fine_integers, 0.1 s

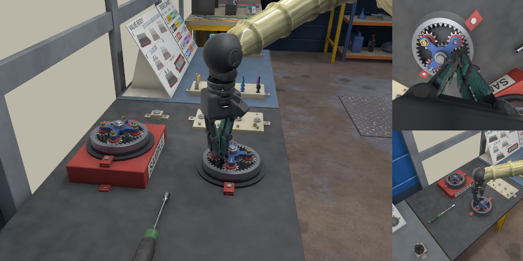R 672 -232 72, 1 0 -100, 75 66 1, 10. Base. Camera 456 475 509, 32 -82 -47, -93 -36 0
67186,-23239,7164,12821,28564,131,959,0,0,0

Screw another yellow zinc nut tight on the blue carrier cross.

67265,-23099,7228,14094,28055,113,0,-7,2,-3
